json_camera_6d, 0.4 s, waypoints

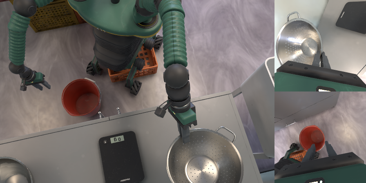R -562 -25 1378, 17 37 91, -98 17 11, 40. L 169 165 806, 21 80 55, -34 -47 81, 7. Camera 1857, -1 -28 -96
{"right": {"position": [-0.562, -0.025, 1.378], "rotation": [0.110, 0.913, -0.394, -0.980, 0.167, 0.112], "gripper": 0.040}, "left": {"position": [0.169, 0.165, 0.806], "rotation": [-0.914, 0.364, -0.178, -0.345, -0.470, 0.813], "gripper": 0.007}}

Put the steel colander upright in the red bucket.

{"right": {"position": [-0.568, -0.028, 1.379], "rotation": [0.110, 0.912, -0.395, -0.980, 0.167, 0.112], "gripper": 0.040}, "left": {"position": [0.077, 0.118, 0.773], "rotation": [-0.979, 0.174, -0.106, -0.185, -0.546, 0.817], "gripper": 0.000}}
